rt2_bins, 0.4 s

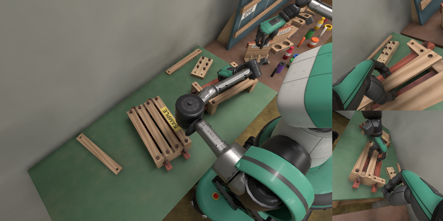R 395 -424 195, 3 3 -100, 50 87 4, 0, tips 15 44 122, 24 51 126, 6 52 126, -10 42 60, -21 41 54. L 413 -191 93, 1 0 -100, -98 22 -1, 44, tips 15 -15 124, 24 -74 126, 6 -74 125, -10 -42 56, -22 -41 51. Base. Camera 157 421 828, 41 -32 -85, -69 -72 -6

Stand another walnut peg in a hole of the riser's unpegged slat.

0 154 150 113 126 129 126 206 128 112 129 128 140 129 128 140 128 128 128 130 129 126 131 128 138 154 126 127 125 141 127 127 128 128 128 128 128 128 128 128 129 133 129 129 132 128 128 128
